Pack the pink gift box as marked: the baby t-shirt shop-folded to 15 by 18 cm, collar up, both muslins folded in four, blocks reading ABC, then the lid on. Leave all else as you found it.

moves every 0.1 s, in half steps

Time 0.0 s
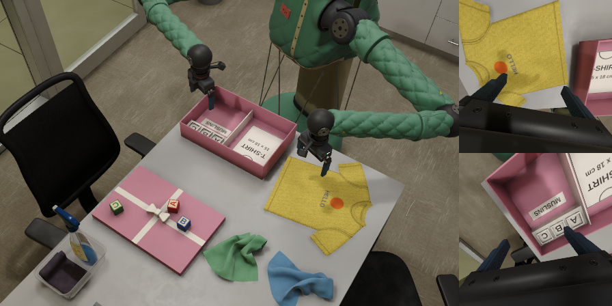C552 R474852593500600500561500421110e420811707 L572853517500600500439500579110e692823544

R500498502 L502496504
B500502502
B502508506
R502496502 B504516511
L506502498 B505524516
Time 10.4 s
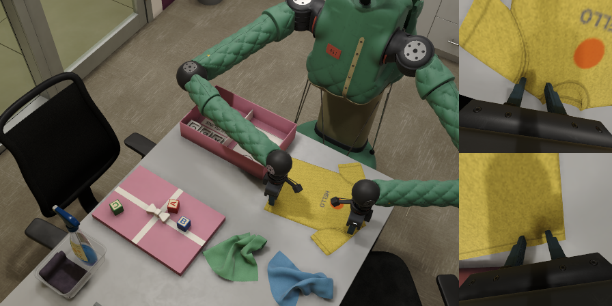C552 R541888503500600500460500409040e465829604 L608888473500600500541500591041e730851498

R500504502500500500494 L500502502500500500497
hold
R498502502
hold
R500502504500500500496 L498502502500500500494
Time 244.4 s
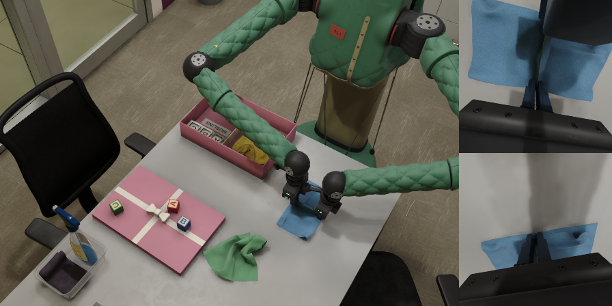C552 R560888499507600495553501585009e473810595 L581888484493600505557500582005e707797484

R500508504
hold
hold
hold
hold
hold
hold
hold
hold
hold
R500506504
hold
R500508504
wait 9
R500506504
hold
R500508504
hold
hold
hold
hold
hold
R500506504
hold
L500504502
R500504504
hold
L502502504
R500502504
L500500502
R500500504
R500498506 L500498502
R500496504 L502494502
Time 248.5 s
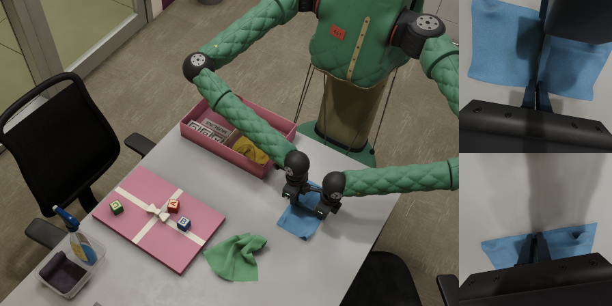C552 R560888499507600495553500585009e473810595 L582888484493600505557500582005e707797484

R500490504 L502490502500500500495
R500486504 L500486502
R498482504 L500480504
R498478504 L500476504
R498474504 L502474502
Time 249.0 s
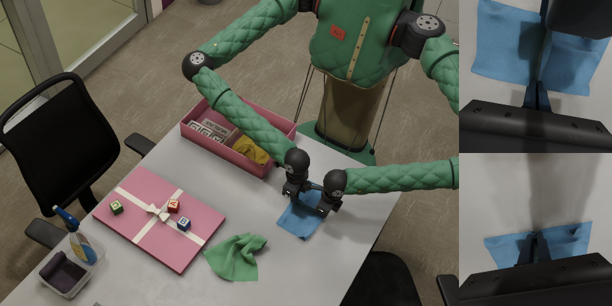C552 R559885500508600495553500585009e472808596 L582884484493600505557500582003e708796484

R498474504 L502474500
R498476502 L502476500
R496478502 L502478500
R496482504 L500482500
R498488504 L500486502
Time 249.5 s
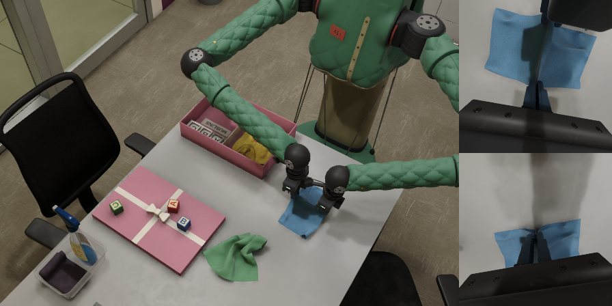C552 R559879500508600495553500585009e472805596 L582879484493600505557500582003e709794485

R498492504 L502492502
hold
hold
hold
R500496502 L500496502
R500492502 L500492502
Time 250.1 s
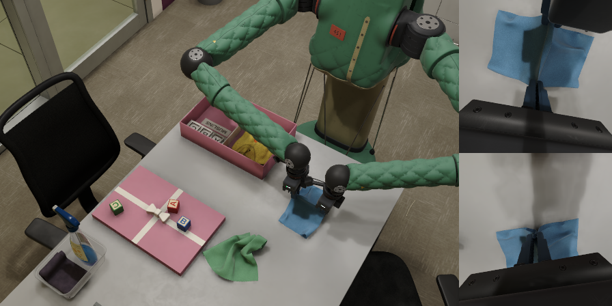C552 R559878500508600495553500585009e472805596 L582878484493600505557500582003e709794485

R500484500500500502500 L498484504500498498500
R502478500 L496478506
R502470498e508502492 L494470504498498500500e486488497
R500464500e506486492 L494464504
R496456502 L494454502
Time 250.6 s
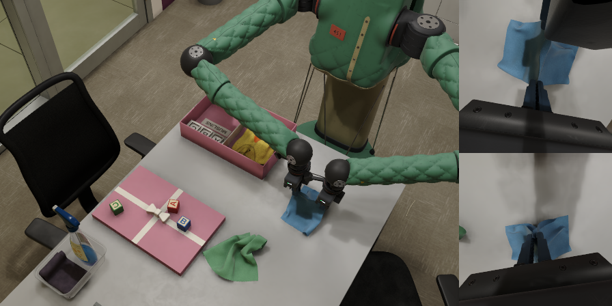C552 R559871499507600495553501585009e472801595 L581871484493600505556500583003e709790484

R494450500 L496450502
R492446500 L492446502500498500500
R488444501 L488444501
R482446501 L482446501
R474446501 L474448501e468478494
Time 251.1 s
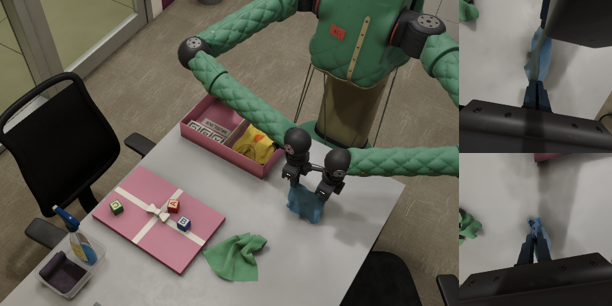C552 R556857498507600495553501585009e470794597 L578857484493600505555500583003e708786484

R466450502e490480508 L466452504500498498500e455482490
R460458504 L460456506e455486490
R454466506 L454466506
R451480512 L450478510
R447482513500502500500 L445484515
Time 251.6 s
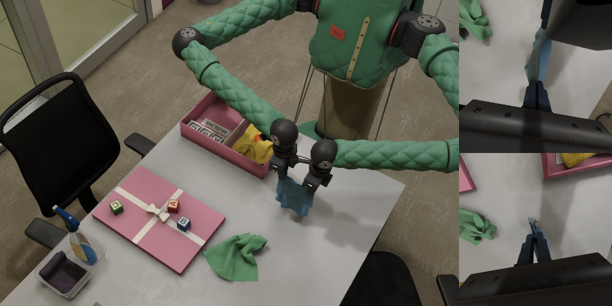C552 R544848500507600495553500585009e465789603 L566848485494600505555499584003e696781482

R445486517 L445488517
R447490519 L445490519
R445490521500502500500 L445490519500502502500e438498495
R445492523 L447492521e438500495
R449494522500502500500 L449492522e438504497
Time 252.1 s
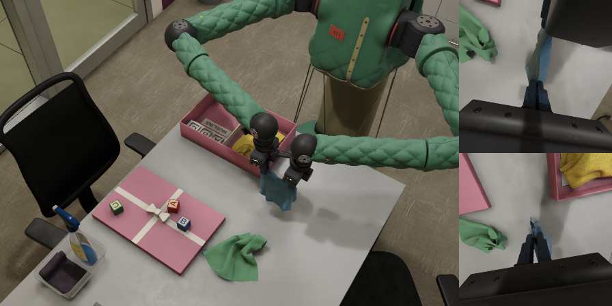C552 R529846504507600495555500584009e458788613 L551846489493600505555499583003e682780480

R449494524 L447494525
R451498528 L449500526
R449492526e482502533 L447494529
R451498528e484504533 L451496530
R451498530500502500500e485504531 L453498530
